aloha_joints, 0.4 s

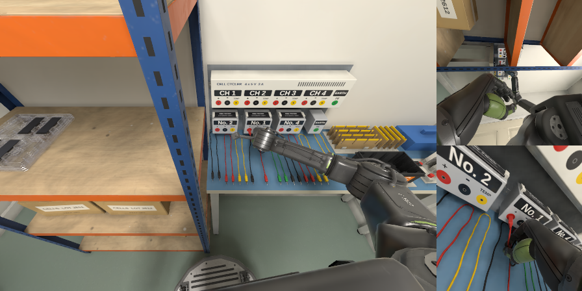R joints 50 42 -69 91 15 -69 78, 579 -258 31, 16 -7 -98, 92 -35 18, 0, tips 15 39 124, 17 53 125, 7 37 60, -10 40 63, -21 40 57. L joints -45 13 12 77 145 -104 -17, 68 213 47, -6 -74 66, -96 22 15, 10, tips 15 -34 125, 21 -59 126, 4 -59 126, -13 -60 122, -28 -62 109. Torso joints 441. Base. Head -9 49. Camera 90 -10 608, 66 -10 -75, -15 -99 0
[-0.785, 0.220, 0.217, 1.342, 2.527, -1.813, -0.293, 0.10, 0.015, -0.034, 0.125, 0.021, -0.059, 0.126, 0.004, -0.059, 0.126, -0.013, -0.060, 0.122, -0.028, -0.062, 0.109, 0.870, 0.729, -1.197, 1.587, 0.261, -1.197, 1.357, 0.00, 0.015, 0.039, 0.124, 0.017, 0.053, 0.125, 0.007, 0.037, 0.060, -0.010, 0.040, 0.063, -0.021, 0.040, 0.057, 0.441, 0.000, 0.000, 0.000, -0.149, 0.848]

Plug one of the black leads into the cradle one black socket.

[-0.782, 0.220, 0.216, 1.341, 2.527, -1.809, -0.289, 0.10, 0.015, -0.034, 0.125, 0.021, -0.059, 0.126, 0.004, -0.059, 0.126, -0.013, -0.060, 0.122, -0.028, -0.061, 0.109, 0.907, 0.692, -1.196, 1.517, 0.310, -1.183, 1.309, 0.00, 0.015, 0.037, 0.124, 0.016, 0.056, 0.126, 0.005, 0.048, 0.081, -0.010, 0.040, 0.066, -0.021, 0.039, 0.060, 0.442, 0.000, 0.000, -0.001, -0.149, 0.848]
